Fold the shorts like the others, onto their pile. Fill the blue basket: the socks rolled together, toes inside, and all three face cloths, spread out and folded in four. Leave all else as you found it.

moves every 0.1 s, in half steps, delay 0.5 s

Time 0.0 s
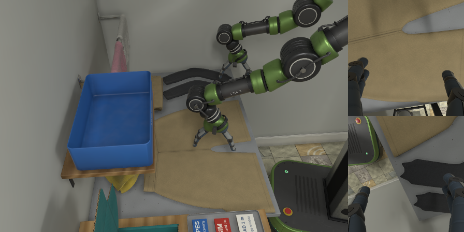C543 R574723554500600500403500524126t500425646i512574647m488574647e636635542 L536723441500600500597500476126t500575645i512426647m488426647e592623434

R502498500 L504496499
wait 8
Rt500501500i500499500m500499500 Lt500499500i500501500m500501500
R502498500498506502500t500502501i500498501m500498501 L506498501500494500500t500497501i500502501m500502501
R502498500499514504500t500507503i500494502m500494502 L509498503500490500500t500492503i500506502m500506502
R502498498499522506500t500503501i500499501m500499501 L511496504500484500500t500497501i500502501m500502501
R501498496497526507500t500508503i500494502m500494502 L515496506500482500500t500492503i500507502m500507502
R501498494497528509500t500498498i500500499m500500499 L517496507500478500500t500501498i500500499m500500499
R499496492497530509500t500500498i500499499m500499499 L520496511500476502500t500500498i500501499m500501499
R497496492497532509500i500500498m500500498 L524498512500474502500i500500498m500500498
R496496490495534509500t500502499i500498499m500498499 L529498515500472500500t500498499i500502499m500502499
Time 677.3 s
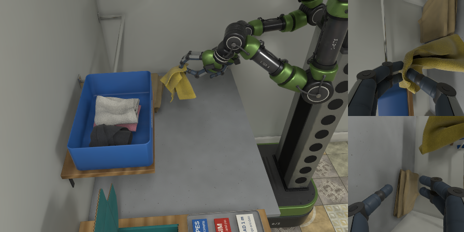C543 R540704538421542456461410484048t500467646i512532647m488532647e661653579 L507662490416539537536592484002t500508642i512488645m488490644e621666458

hold
R502500500500496502500
R502500500
hold
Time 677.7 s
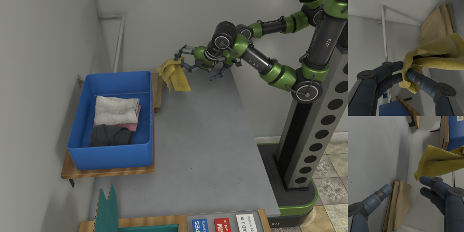C543 R540705535424533443473405481049t500466646i512532647m488533647e661653575 L503662501424538553530593478002t500508642i512488645m488490644e614666459

hold
hold
hold
hold
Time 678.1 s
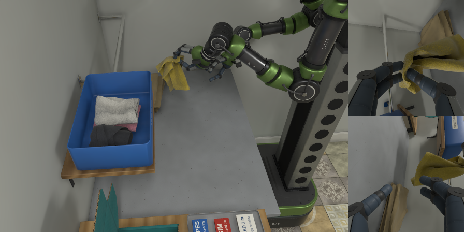C543 R540705534426531440476405481049t500466646i512532647m488533647e661653574 L503662503427537557529593477002t500508642i512488645m488490644e613666459

hold
hold
hold
hold
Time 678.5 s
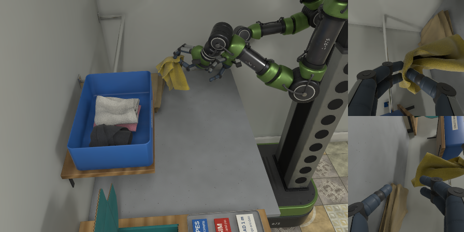C543 R540705534426531440476405481049t500466646i512532647m488533647e661653574 L503662503427537557529593477002t500508642i512488645m488490644e613666459

hold
hold
R504500506502506496500 L506506506498508498500
R507500514504514492500 L513514511496518498500
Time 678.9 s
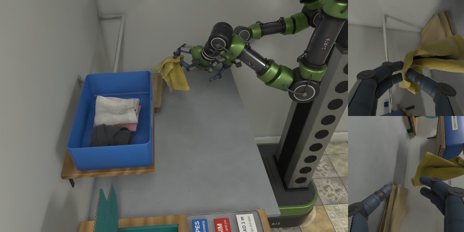C543 R540705534426531440476405481049t500466646i512532647m488533647e661653574 L503662503427537557529593477002t500508642i512488645m488490644e613666459

R512502525505520486500 L525526522494530496500
R516502539507524484500m500499500 L536538532494536496500
R521506551507526480500 L546550539494542496500
R524508561509530479500t500501500i500499500 L553560545494544494500
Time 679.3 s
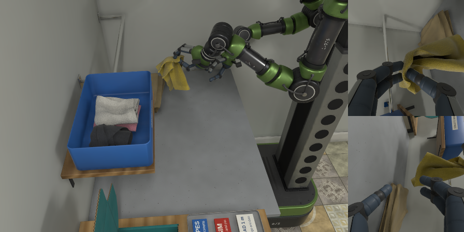C543 R540705535426531441476405481049t500466646i512532647m488533647e661653574 L503662503427537557529593477002t500508642i512488645m488490644e613666459

R526510567509532477500 L555564547494546494500
R526510571509534475500 L555570543494546494500
R525510573509536475500 L550568535494544494500
R524510571510536473500 L546568525494540496500
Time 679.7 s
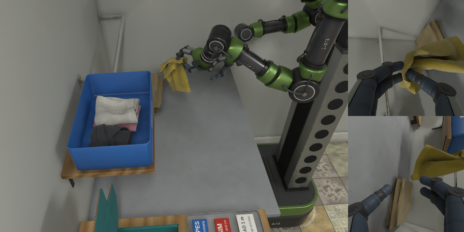C543 R542706540422539451465408481049t500466646i512532647m488532647e664652575 L508668508439541568526591469002t500508642i512489645m488490644e614666459

R522510565510536473500 L539564514494532496500
R519510555510536473500t500501500m500499500 L534562504494524496500i500515494
R515510541511536475500 L528558498494516498500
R510510529511536475500 L524554493494512498500
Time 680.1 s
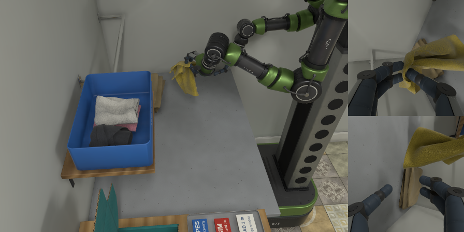C543 R546708552421552467450415485048t500467646i512532647m488532647e667650571 L517679515459545579520589460002t500508642i512489645m488490644e615666459

R505508516505532480500 L515544489494508498500t500484492
R500506506497528484500 L511532487
R500506500491524489500 L505522486
R498504496487522491500 L505518486498500500500m500514494
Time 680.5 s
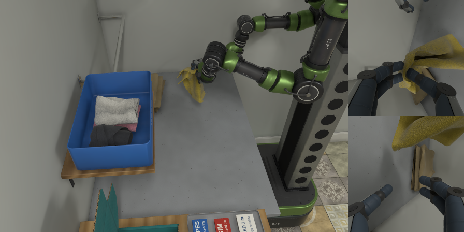C543 R549710562425564486436424492047t500468646i512532647m488532647e666650569 L523689517473548583515588454002t500508642i512489645m488490644e617666458

R498504494487520491500 L503516484
R494504492485522491500i500499500 L503514480498500500500
R492504493485522491500 L503512478498500500500
R492504493485524491500 L505512478496500500500
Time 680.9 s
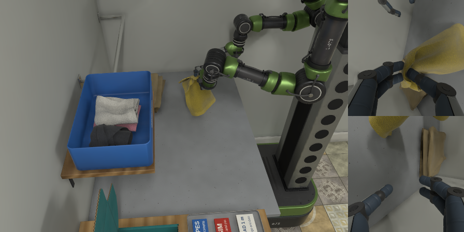C543 R550711564430572499428430503047t500468646i512532647m488531647e662653573 L525696515476551583514586451001t500508642i512489645m488490644e619666458

R492504493485524489500 L505514476
R490504493485524489500 L505516476
R489504491485524489500 L504516474498500498500
R489504491485524491500 L503516476
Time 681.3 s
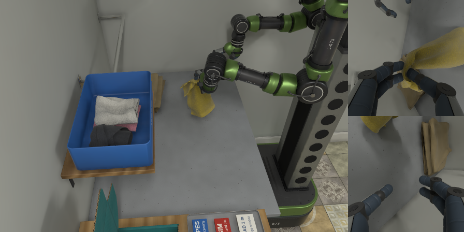C543 R549712563434575501426435517046t500468646i512531647m488531647e658655572 L525698512476551582514586451001t500508642i512489645m488490644e620666458

R487504489485524491500 L502518474
R487506489485524489500t500501500m500499500 L504520474496500500500
R485506489485524489500 L504522474
R487504489485524489500 L504522474494500500500
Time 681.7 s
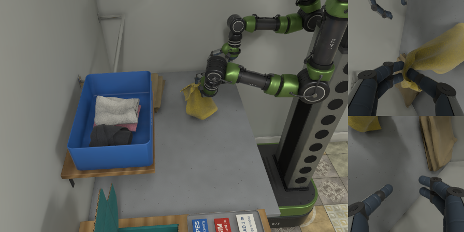C543 R547713562439579504426442532046t500468646i512531647m488531647e654657571 L525701508476553582514585449001t500508642i512489645m488490644e621666458

R485504489485524491500 L502524472
R487504487485524491500 L502526470494500498500
R485504487483526489500 L504528470
R485504489483526489500 L504530470496500498500
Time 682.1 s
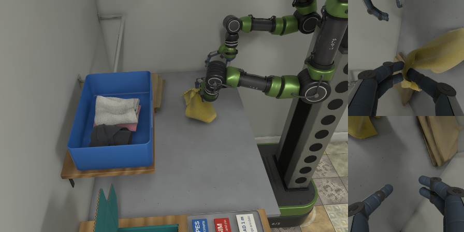C543 R545714560445583505428449547045t500468646i512531647m488531647e650659570 L526704504476554581515584448001t500508642i512489645m488490644e622666458

R485504489485524489500 L504530470496500498500
R485504489485524491500i500499500 L504530468494500498500
R485504487485524491500 L504530468
R485504487485524491500 L504530468494500498500
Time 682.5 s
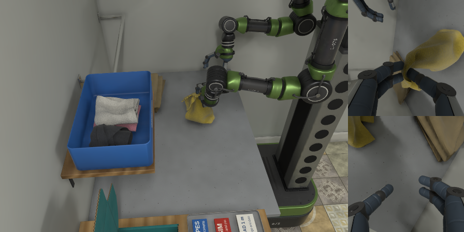C543 R543715558450586505433457560045t500469646i512531647m488531647e645661570 L526708499477556579515583446001t500508642i512490645m488490644e622666458

R485504489485524491500 L504532468
R485502489485522491500 L504532468494500498500
R485502489487522491500 L502532468
R487502489487522491500t500501500m500499500 L502534464494500500500
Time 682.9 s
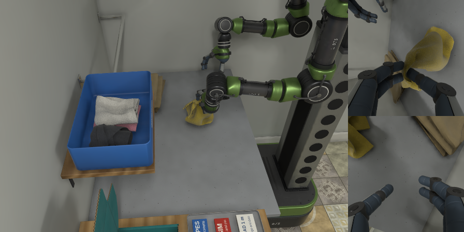C543 R540716556456590504440467572045t500469646i512530647m488531647e640662569 L526713494477558578516581444001t500509642i512490645m488490644e622666458

R485504487483528489500 L503546452494500498500
R481504485479532487500 L504562438492500498500
R481504485479536485500 L505574426490500499500
R481504487479536485500i500499500 L505578424490500499500
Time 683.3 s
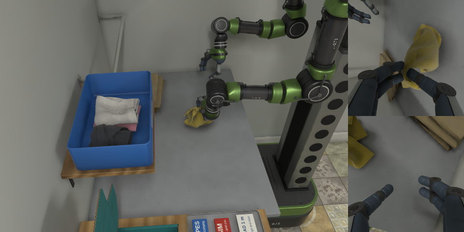C543 R538717554461592503448476582045t500469646i512530647m488531647e636663569 L527719489478560577517580442001t500509642i512490645m488490644e622666458

R487502491481532487500 L506568432492500498500
R492502493483528489500 L505554448492500498500
R496500496488518493500 L504532468
hold
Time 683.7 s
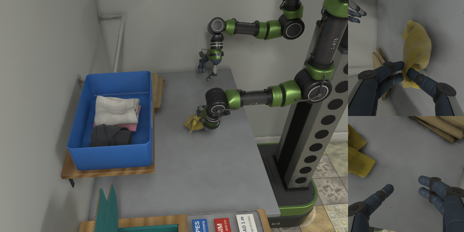C543 R535718552468595499461488591044t500469646i512530647m488530647e632664568 L527728480478563574517577439001t500509642i512490645m488491644e621666458

hold
hold
hold
R504500502504494504500 L503504488
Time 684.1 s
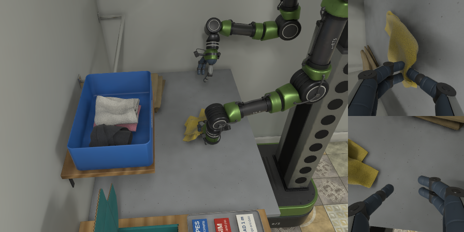C543 R533718551474597495476499597043t500469646i512529647m488530647e630664568 L527738470479566572518575436001t500509642i512490645m488491644e618666458

R506500502508486505500 L507510476498502498500
R510500503513476509500 L511520455496502498500
R512500505515470511500 L515526443496504498500
R517502509517466513500 L517526443496504498500
R519504511519466513500 L513520449496504500500
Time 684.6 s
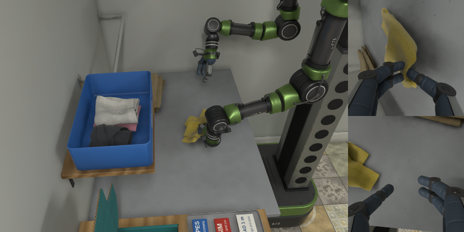C543 R533718550475597494478500597043t500469646i512529647m488530647e629664568 L527738470479567571518574436001t500509642i512490645m488491644e618666458

R519504511517468513500 L510512465
R517502511515472511500 L507506482496502500500t500484492m500513495
R515502509513476509500 L504502492t500485493i500513494m500512495
R515502509512478507500 Lt500487494i500511495m500510496
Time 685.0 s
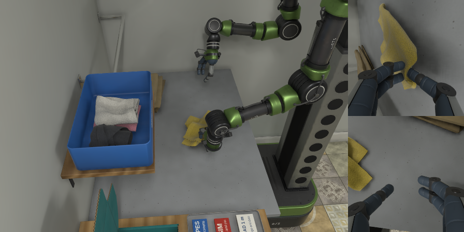C543 R534718551470595497466492594043t500469646i512529647m488530647e631664568 L529742463481568571518573434001t500509642i512490645m488491644e616666457

R515502509512478507500 L502500498t500489495i500509496m500509497
R515502509510478507500 Lt500490496i500508497m500508497
R517502509511476509500 Lt500494498i500506498m500505499
R517502511513476509500 Lt500501501i500499500m500499500
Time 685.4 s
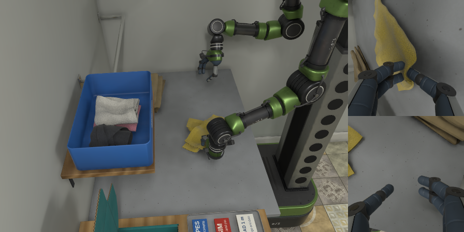C543 R536719553464593500451481585043t500469646i512529647m488530647e634664569 L530744457482569570517572433001t500509642i512490645m488491644e615666457

R517502511513476509500 L502498500t500506502i500496501m500496501
R517502511513476509500 L502498498t500508502i500494501m500494501
R517502511513476509500 Lt500508502i500495501m500494501
R517502511513476509500 Li500496501
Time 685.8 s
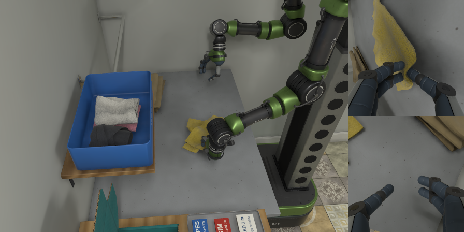C543 R538719554460592501442474577043t500469646i512529647m488530647e637663569 L530744457482570569517572432002t500509643i512490645m488490645e615666457

R517502511513476509500 Li500498500
R517502509513476509500 L502498498t500502500i500497500m500497500
R517502511513476509500 Li500498500m500498500
R517504511513476509500 L504498496t500502500i500497500m500497500
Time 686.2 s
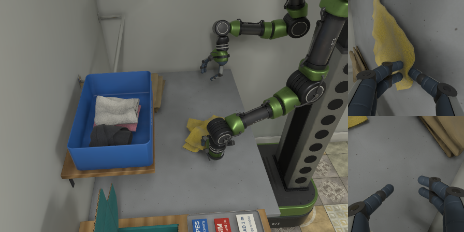C543 R541720556455589502434466566043t500469646i512529647m488530647e641662569 L530744456482570569517572432013t500515645i512485646m488486646e615666457

R517502511513476509500 L504498494
R517502511513478509500 L503498490498500498500t500502500i500498500m500498500
R517502509513478509500 L503498486496502498500
R515502509513478509500 L505496484494502498500t500502500i500498500m500498500
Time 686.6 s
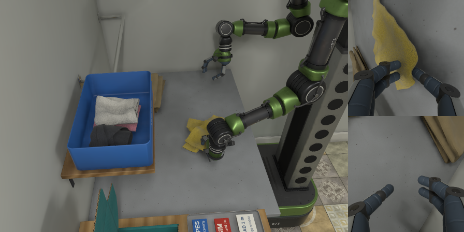C543 R543720558450587501427458554043t500469646i512529647m488530647e644661569 L530744456482570569517572432021t500520646i512482647m488482646e615666457

R515502509512478507500 L505496480492502498500
R515502509510478507500 L507494476492502498500t500503500i500497500m500497500
R515502509510478507500 L506494474492502498500m500498500
R515504511511478509500 L506494474490502499500t500503500i500497500m500497500
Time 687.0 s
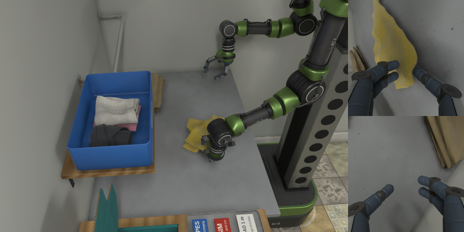C543 R545721559446584500423451541043t500469646i512529647m488530647e648659570 L531744455482570569517571432025t500522646i512480647m488479647e615666457

R517504511515472511500 L508492471488502497500t500503500i500497500m500497500
R517504513517468513500 L508486473484504497500i500497500m500497500
R519502513519466513500 L509468483478506495500
R517502511517466513500 L510446497472510496500t500502500i500498500m500498500
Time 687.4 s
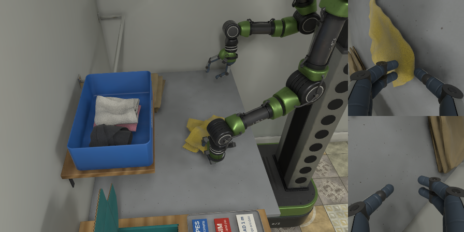C543 R547721561442582499421445528043t500469646i512529647m488530647e652658570 L531743452484573566517568429030t500524646i512477647m488477647e615666457

R515502509517470511500 L509420509468512494500
R510502507513474511500 L509402515466514494500
R506500506510482507500 L507406518466512494500m500499500
L507420514470510496500
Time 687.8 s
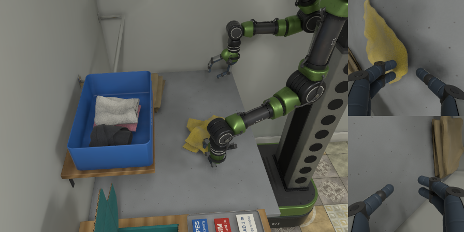C543 R549722562438578496422439511043t500469646i512529647m488530647e656656570 L532742447486578561517563424036t500527646i512474647m488474647e615666457

L503448510480508497500
R500500500500500500500
hold
hold
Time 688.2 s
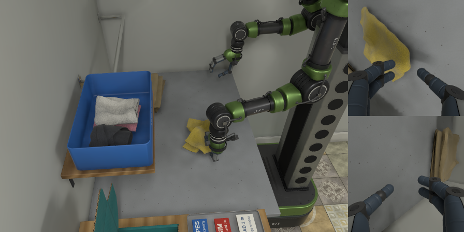C543 R551722564434575491426434493043t500469646i512529647m488530647e660654570 L534730448492588547513548413039t500529646i512473647m488473647e620666458

hold
L505502520496506500500
L510504539490512503500
L514506559488518503500
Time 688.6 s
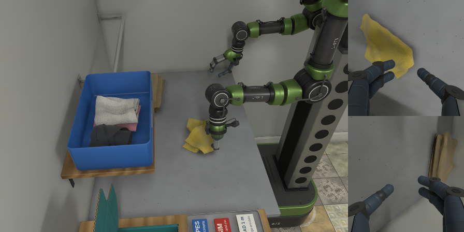C543 R551722564434574491427433490043t500469646i512529647m488530647e660654570 L534722449495593537510537408039t500529646i512473647m488472647e620666458

R502498500 L516506569486518505500
L517508573488518505500
L517508577488516505500
L517510581488516505500
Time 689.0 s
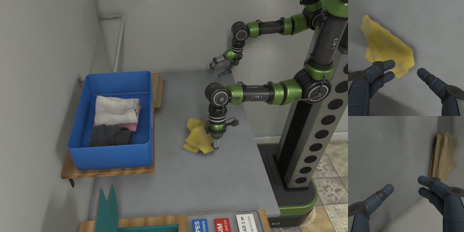C543 R551722564434574491426433490043t500469646i512529647m488530647e660654570 L535722451496594535507535407039t500529646i512473647m488472647e621666458

L517510587488516505500
L520512591488518503500
L520512591488518503500m500501500
L520514591488518503500
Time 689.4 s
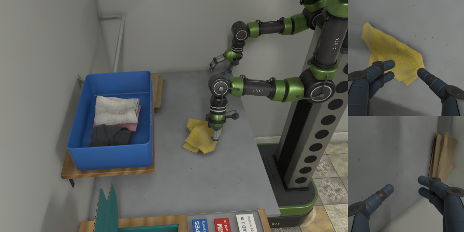C543 R551722564434574491426433490043t500469646i512529647m488530647e660654570 L537724462497596528497528404039t500529646i512473647m488472647e625665458

L519514587488518505500
L519514585488518505500
L519516585488518505500
L520520591486522505500
